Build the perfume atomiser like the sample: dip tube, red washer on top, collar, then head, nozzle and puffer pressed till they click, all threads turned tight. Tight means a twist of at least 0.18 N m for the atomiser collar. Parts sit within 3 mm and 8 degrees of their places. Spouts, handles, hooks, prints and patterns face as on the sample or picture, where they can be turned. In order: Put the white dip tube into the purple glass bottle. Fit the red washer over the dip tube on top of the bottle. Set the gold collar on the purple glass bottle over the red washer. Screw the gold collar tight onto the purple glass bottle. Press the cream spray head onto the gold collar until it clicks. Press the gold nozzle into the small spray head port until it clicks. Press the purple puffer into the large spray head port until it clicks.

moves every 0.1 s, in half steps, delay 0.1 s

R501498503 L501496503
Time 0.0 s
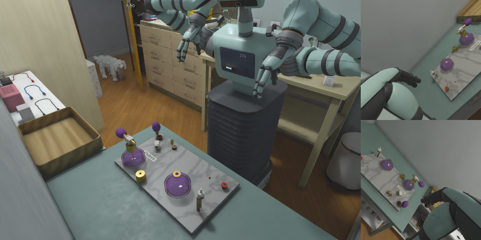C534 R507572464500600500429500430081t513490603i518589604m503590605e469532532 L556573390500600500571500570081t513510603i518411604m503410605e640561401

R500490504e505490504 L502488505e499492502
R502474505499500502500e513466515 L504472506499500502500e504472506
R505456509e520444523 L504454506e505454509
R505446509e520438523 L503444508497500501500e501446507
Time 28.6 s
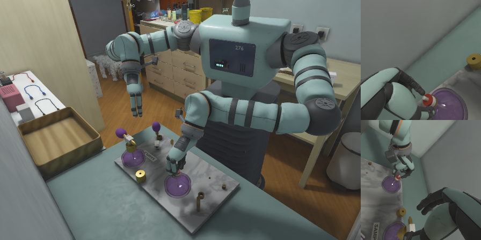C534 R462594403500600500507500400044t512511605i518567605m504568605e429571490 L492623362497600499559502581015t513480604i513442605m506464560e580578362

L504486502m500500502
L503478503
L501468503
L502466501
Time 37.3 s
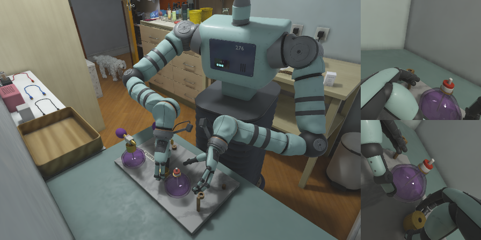C534 R480640377500600501472500404036t512515605i518563606m504563605e448594463 L501632365418553480476500597081t513515601i518408602m504406603e603626391

Rt500504500i500494500m500496500
Rt500504500m500496500
R501498503t500499500i500499500m500496501
Rm500498500
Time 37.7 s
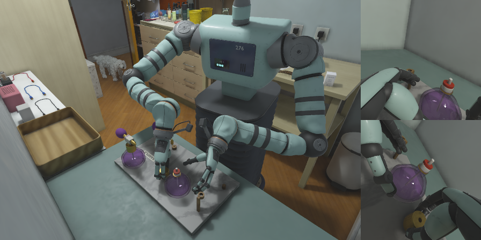C534 R480640377500600501472500404028t512518605i518558606m504559605e448594463 L501632365418553480476500597081t513515601i518408602m504406603e603626391

Rt501509498i500493498
Rt502518496i500488497m500498498
hold
Rt501516496m500496499
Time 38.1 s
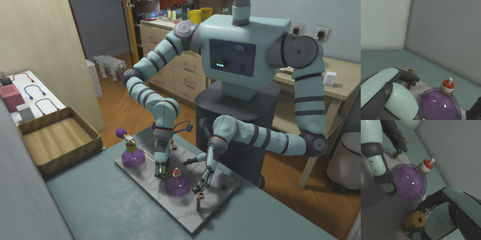C534 R480640377500600501472500404025t513519604i518556606m503558605e448594463 L501632365418553480476500597081t513515601i518408602m504406603e603626391

Ri499489497
Rt501516496
Rt502516496i498488496m500495498
hold
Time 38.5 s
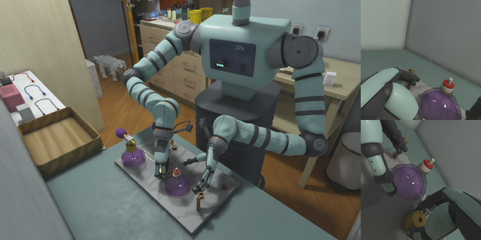C534 R480640377500600500472500404025t512519604i519556606m503558605e448594463 L501632365418553480476500597081t513515601i518408602m504406603e603626391

R500492500t502517495i499487496
R502482501t502518495
R501470503500498500500
R501456503500496500500t502519495
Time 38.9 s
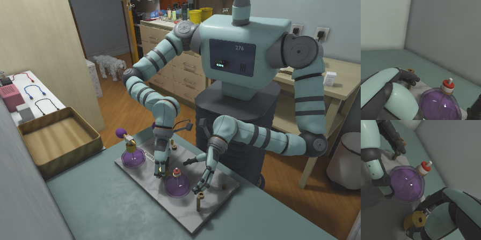C534 R480639377500600500472500404025t512519604i518556605m503557605e447593463 L501632365418553480476500597081t513515601i518408602m504406603e603626391

R502450501500486500500i499487496
R502450501500474500500t502520494i499486495m501495498
R502450501500468500500t502521494m501494498
R502448501498466499500
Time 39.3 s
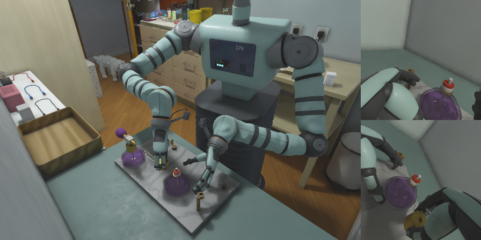C534 R480628377500600500486500401024t512519604i518556605m503557605e445588463 L501632365418553480476500597081t513515601i518408602m504406603e603626391

R502448501498464499500
R502448501500464500500
R502452501500466500500
R503454499500466500500
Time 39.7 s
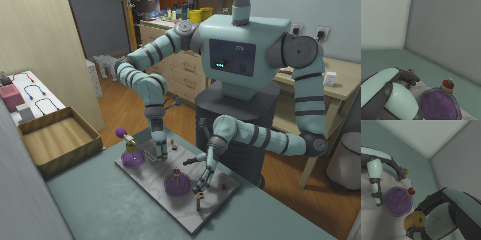C534 R481618377500600500513500401024t512519604i518556605m504557605e442582464 L501632365418553480476500597081t513515601i518408602m504406603e603626391

R503460497501464498500
R503464497500464500500
R505470498500466500500
R505476498500466500500
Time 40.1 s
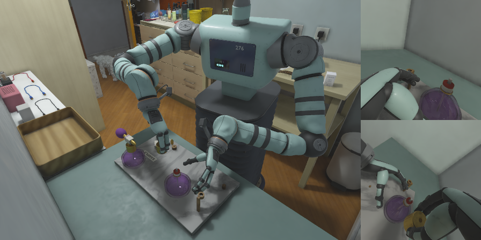C534 R481610376500600500539500408024t512519604i518556605m504557605e441577463 L501632365418553480476500597081t513515601i518408602m504406603e603626391

R505480498500464500500
R506484496500464500500
R506488496500466500500
R507494494500466500500
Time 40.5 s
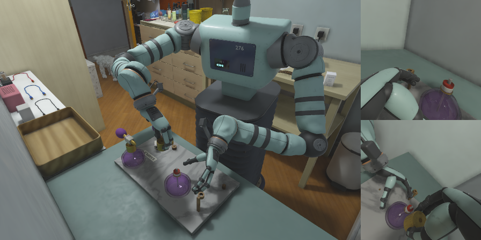C534 R482607375500600500559500420024t512519604i518556605m504557605e443576460 L501632365418553480476500597081t513515601i518408602m504406603e603626391

R507496494500466500500
R507496494500464500500
R507496494500464500500
R507498494499466502500t504521494
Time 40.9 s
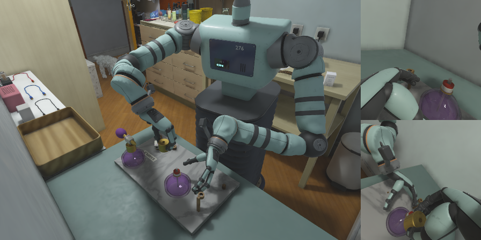C534 R484606373500600500581500441024t512519604i518556605m504557605e447576455 L501632365418553480476500597081t513515601i518408602m504406603e603626391

R510498493499466502500
R511500490500466500500
R517506482500466500500
R525512470499466502500
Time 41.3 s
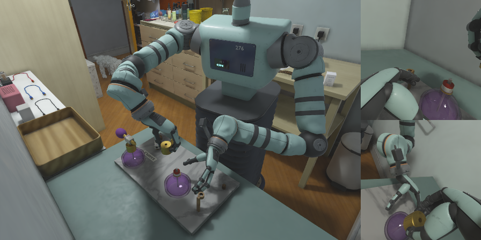C534 R486607371500600500593500464024t513519604i518556605m504557605e453575448 L501632365418553480476500597081t513515601i518408602m504406603e603626391

R528518467499468502500
R527522470499470502500
R519522482499480502500
R509520495499492502500
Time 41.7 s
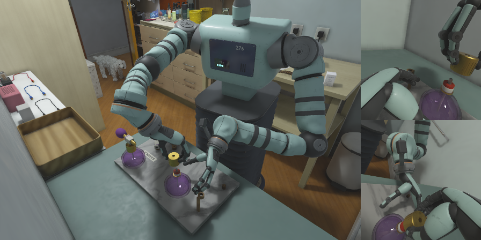C534 R490611364500600500599500485024t514519604i518556605m504557605e468572437 L501632365418553480476500597081t513515601i518408602m504406603e603626391

R501512503
R500504504
hold
R501496503500500500500
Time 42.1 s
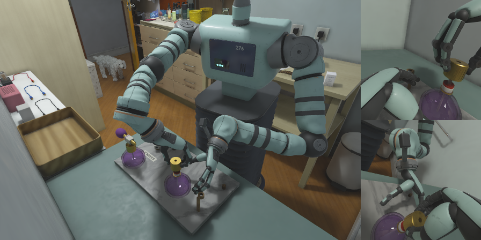C534 R492615363500600500599500489024t514519604i518556605m504557605e472573435 L501632365418553480476500597081t513515601i518408602m504406603e603626391

Rt501521494i499486496
hold
hold
hold
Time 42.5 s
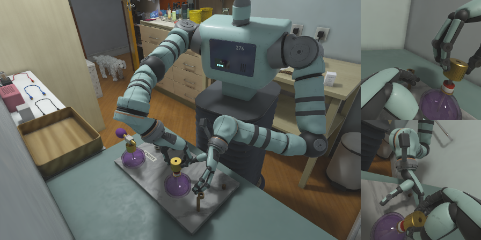C534 R492615363500600500599500489024t513519604i518556605m504557605e473572435 L501632365418553480476500597081t513515601i518408602m504406603e603626391

R499496506
R501496507
R501496507
hold
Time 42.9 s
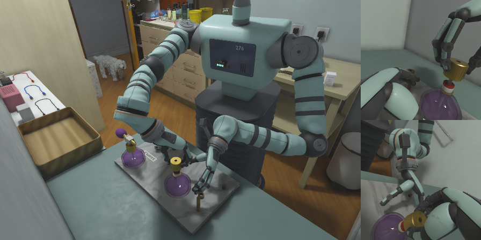C534 R492615363500600500599500489024t512519604i518556606m504557605e472573435 L501632365418553480476500597081t513515601i518408602m504406603e603626391

hold
hold
R502504505503500499500 L494500499
R502512505505500498500 L487506499e486508511
R500520504 L481510498e479516521
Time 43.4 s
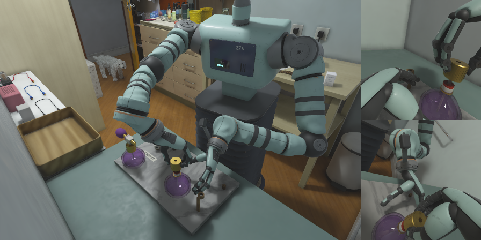C534 R492615363500600501599500489024t512519604i518556606m504557605e472573435 L501633365418553480476500597081t513515601i518408602m504406603e603626391

R500522504 L477512498e476516524
R500522504 L475512497e474514523
R502518505 L477512498e474512523
R502514505 L481510498e478510519
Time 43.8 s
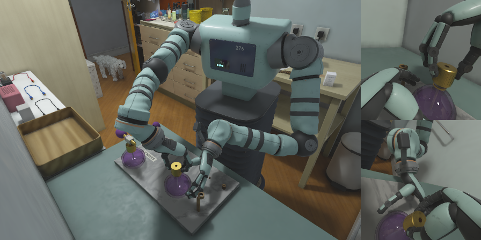C534 R492621363501600503599500489024t512519604i518556606m504557605e475574434 L496636363418553480476500597081t513515601i518408602m504406603e598629396

R499508506 L486506498e483506512
R499502506
R502498505
R502498505 L501498503
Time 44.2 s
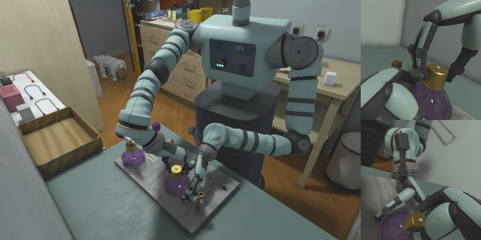C534 R492623363501600503599500489024t512519604i518556606m504557605e476575434 L492638363418553480476500597081t513515601i518408602m504406603e595631399

hold
hold
L499496502
R500498504499516502500t504528490i499481493m500492497 Lt500494503i500504503m500506502
R500498504499546502500t504529489i499480492
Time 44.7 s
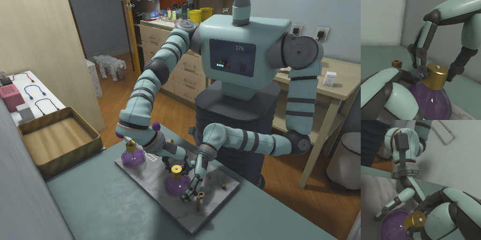C534 R492623363500600502599500489024t512519604i518556606m504557605e476575434 L493638363418553480476500597081t513515601i518408602m504406603e595631399

R499498506500568500500t504530489i498480492m500491497 Lt500494502i500504502m500505501
R499498506500582500500e423520557 Lt500499500m500504500
R500498504499596502500 Li500502501m500505500
R503498503499602502500 Lt500502500i500502501m500506501
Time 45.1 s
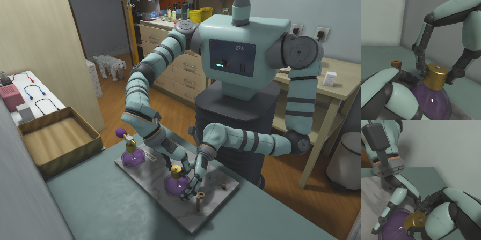C534 R492623363500600503584502446024t511520604i518555605m503557605e460581444 L492638363418553480476500597081t513510603i518412604m504413605e595631399

R503498503499604502500 Li500506501m500506501
R503498503499604502500 Lm500505500
R504498502499604502500 Li500504500m500504500
R502498501499604502500 Li500503500m500504500
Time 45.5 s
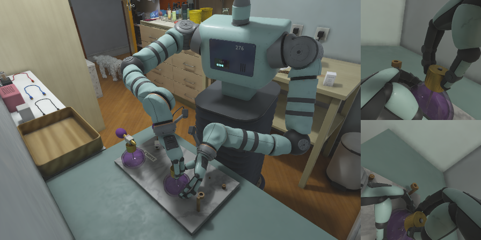C534 R492623364500600503522503403024t511520604i518555605m503557605e451577450 L492638363418553480476500597081t513514602i517418606m504419606e595631399

R502498501499604502500 Li500503500m500499500
R502498501499604502500 Li500503500m500499500
R504498502500606504500 Li500503500
R504498502500604504500t506530489 Lt500494502i501500500m500501500
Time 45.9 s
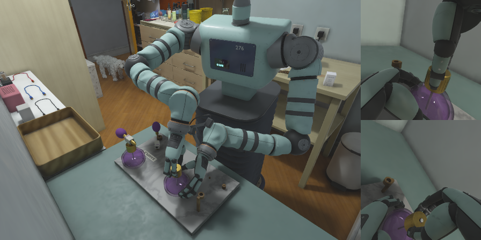C534 R492624364501600503456503410024t511520604i518555605m503557605e459574443 L492638363418553480476500597081t512515602i517421606m504420606e595631399

R503496503500604504500 Lt501481505i500507501m500505500
R503496503501604503500 Lt501470505i500515500m500509499
R503496503501602503500 Lt501465504i499520500m500511499
R503496503501572503500 Lm500512499
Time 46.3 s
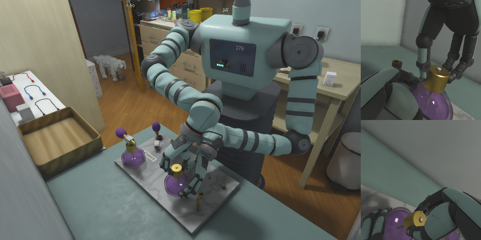C534 R491624363501600502403501478024t513520604i518556605m503557605e477571433 L493638363418553480476500597078t512512603i518422606m503420605e595631399

R505496504501532503500 Lt501468503i499520500
hold
Lt501469503
R498496504t502528489
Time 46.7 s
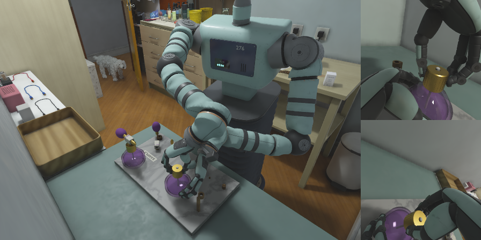C534 R492623363500600502401500510024t514521604i518557605m503557605e488570429 L493638363418553480476500597076t512510603i518422606m503420605e595631399

R500496504500500500500
hold
hold
hold
